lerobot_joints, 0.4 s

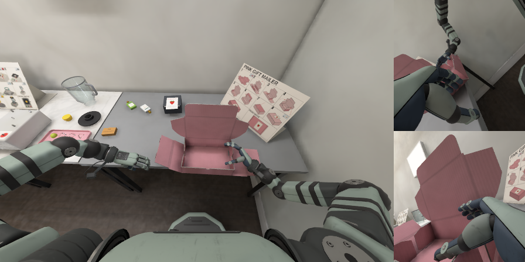R joints 58 60 56 100 -59 -21 -45, 429 -143 887, 8 99 -13, 94 -3 35, 80, tips 12 -7 104, 18 85 105, 3 85 105, -11 85 102. L joints 118 79 43 112 38 -43 -139, 352 251 894, -2 -29 -96, 3 96 -29, 54, tips 13 -6 104, 18 -73 106, 3 -73 105, -11 -73 102. Torso joints 727. Base. Head 0 52. Camera 125 2 1453, 62 0 -79, 0 -100 0
{"right_j1.pos": 57.6, "right_j2.pos": 59.8, "right_j3.pos": 55.6, "right_j4.pos": 99.9, "right_j5.pos": -59.2, "right_j6.pos": -20.6, "right_j7.pos": -44.6, "right_grip.pos": 99, "right_thumb_x.pos": 11.9, "right_thumb_y.pos": -7.0, "right_thumb_z.pos": 104.2, "right_index_x.pos": 17.9, "right_index_y.pos": 85.0, "right_index_z.pos": 105.4, "right_middle_x.pos": 3.4, "right_middle_y.pos": 85.2, "right_middle_z.pos": 105.3, "right_ring_x.pos": -10.6, "right_ring_y.pos": 85.4, "right_ring_z.pos": 102.0, "left_j1.pos": 117.8, "left_j2.pos": 78.7, "left_j3.pos": 42.5, "left_j4.pos": 112.3, "left_j5.pos": 37.7, "left_j6.pos": -42.7, "left_j7.pos": -138.6, "left_grip.pos": 67, "left_thumb_x.pos": 12.7, "left_thumb_y.pos": -6.1, "left_thumb_z.pos": 104.3, "left_index_x.pos": 18.0, "left_index_y.pos": -73.0, "left_index_z.pos": 105.7, "left_middle_x.pos": 3.0, "left_middle_y.pos": -72.9, "left_middle_z.pos": 105.0, "left_ring_x.pos": -10.7, "left_ring_y.pos": -73.5, "left_ring_z.pos": 101.9, "t1.pos": 726.6, "forward.pos": 0.0, "left.pos": 0.0, "turn_left.pos": 0.0, "pan.pos": 0.0, "tilt.pos": 52.0}

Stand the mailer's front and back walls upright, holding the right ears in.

{"right_j1.pos": 55.4, "right_j2.pos": 58.6, "right_j3.pos": 56.0, "right_j4.pos": 97.7, "right_j5.pos": -61.3, "right_j6.pos": -21.5, "right_j7.pos": -44.3, "right_grip.pos": 100, "right_thumb_x.pos": -3.0, "right_thumb_y.pos": -14.2, "right_thumb_z.pos": 99.2, "right_index_x.pos": 17.8, "right_index_y.pos": 84.7, "right_index_z.pos": 105.4, "right_middle_x.pos": 3.4, "right_middle_y.pos": 84.8, "right_middle_z.pos": 105.1, "right_ring_x.pos": -10.8, "right_ring_y.pos": 84.8, "right_ring_z.pos": 102.3, "left_j1.pos": 112.4, "left_j2.pos": 70.3, "left_j3.pos": 48.0, "left_j4.pos": 103.7, "left_j5.pos": 34.2, "left_j6.pos": -46.1, "left_j7.pos": -135.5, "left_grip.pos": 67, "left_thumb_x.pos": 12.7, "left_thumb_y.pos": -5.9, "left_thumb_z.pos": 104.3, "left_index_x.pos": 18.0, "left_index_y.pos": -73.1, "left_index_z.pos": 105.7, "left_middle_x.pos": 3.0, "left_middle_y.pos": -73.0, "left_middle_z.pos": 105.0, "left_ring_x.pos": -10.7, "left_ring_y.pos": -73.7, "left_ring_z.pos": 101.9, "t1.pos": 726.0, "forward.pos": 0.0, "left.pos": 0.0, "turn_left.pos": 0.0, "pan.pos": 0.0, "tilt.pos": 52.0}
